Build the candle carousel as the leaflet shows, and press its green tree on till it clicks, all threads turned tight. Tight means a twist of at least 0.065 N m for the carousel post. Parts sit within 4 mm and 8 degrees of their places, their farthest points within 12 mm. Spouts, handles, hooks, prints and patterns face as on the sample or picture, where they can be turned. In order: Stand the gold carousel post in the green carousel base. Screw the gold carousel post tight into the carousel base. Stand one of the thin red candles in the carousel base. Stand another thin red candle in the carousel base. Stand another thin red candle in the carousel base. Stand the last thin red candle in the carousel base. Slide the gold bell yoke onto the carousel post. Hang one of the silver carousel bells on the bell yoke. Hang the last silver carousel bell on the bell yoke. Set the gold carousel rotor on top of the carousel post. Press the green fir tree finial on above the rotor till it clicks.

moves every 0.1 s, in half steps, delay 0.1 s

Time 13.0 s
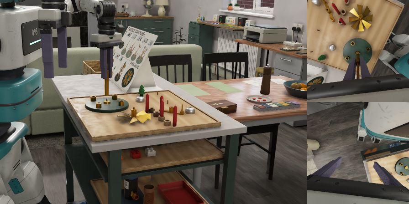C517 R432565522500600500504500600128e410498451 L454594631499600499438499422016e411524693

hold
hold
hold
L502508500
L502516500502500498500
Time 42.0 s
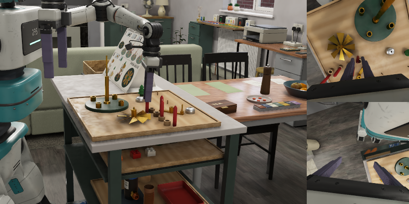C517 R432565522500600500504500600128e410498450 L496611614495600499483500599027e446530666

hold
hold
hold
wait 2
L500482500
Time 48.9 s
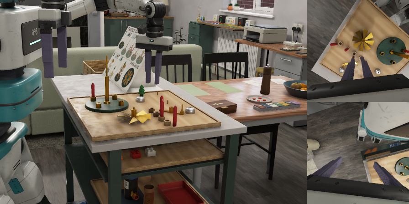C517 R432564522500600500504500600128e410498451 L503593607499600499407499537024e447518659

L537528513
L519520510
L508512505
L502506502
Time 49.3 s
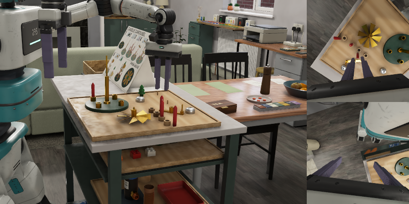C517 R432565522500600500504500600128e410498451 L510598609500600500406500534024e451523655

hold
L500502502
hold
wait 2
L500516500
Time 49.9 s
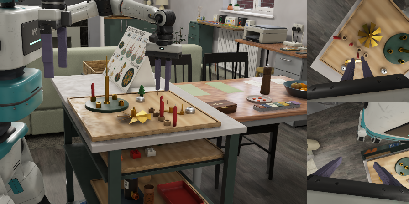C517 R432565522500600500504500600128e410498450 L510599609500600500406500534024e451523655

L500534498
L500546500
L500546500
L500536500
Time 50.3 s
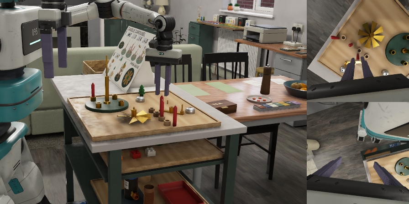C517 R432565522500600500504500600128e410498450 L510605609500600500406500534024e452526655

L500524500
L500512500
L500504500
hold
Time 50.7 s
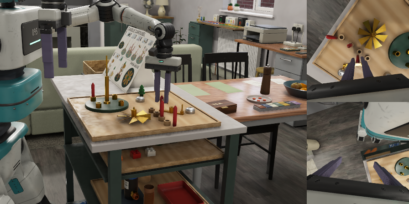C517 R432565522500600500504500600128e410498450 L510611609500600500406500534024e452529655

L500500500498500500476
hold
hold
hold
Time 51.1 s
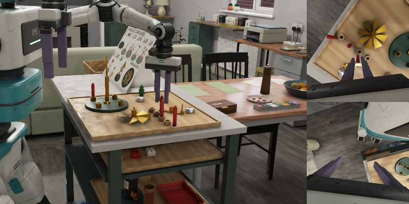C517 R432565522500600500504500600128e410498450 L510611609500600499406500534024e452529655

hold
hold
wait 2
L500482500
L498462500
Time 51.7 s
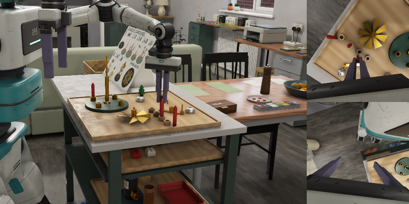C517 R432565522500600500504500600128e410498450 L510611609500600499406500534012e452529655

L489442507e485464509
L479434516e476460520
L457440533500498500500
L438456547500496500500
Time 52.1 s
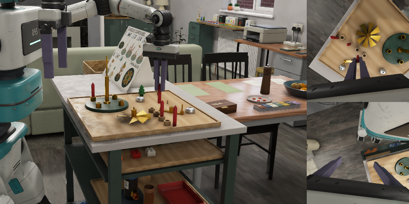C517 R432565522500600500504500600128e410498450 L506598611501600499406501534012e449522658

L425474558500496502500
L417488564500496502500
L415500566500496502500
L415506564500496502500
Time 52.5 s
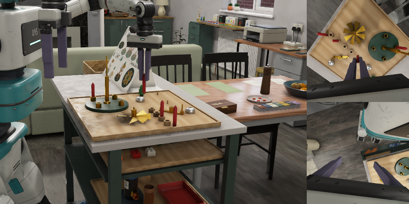C517 R432565522500600500504500600128e410499450 L490593624501600499405502531012e437519674

L415512564500494502500
L417518564e419528562
L421520562500496502500
L428520555
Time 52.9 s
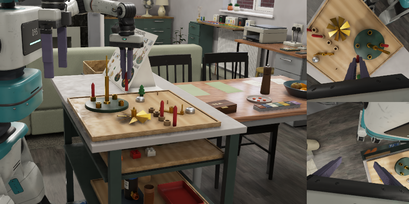C517 R432564522500600500504500600128e410499450 L472596638501600498404502528012e419525690

L445520542
L466516527
L481512515
L492508505
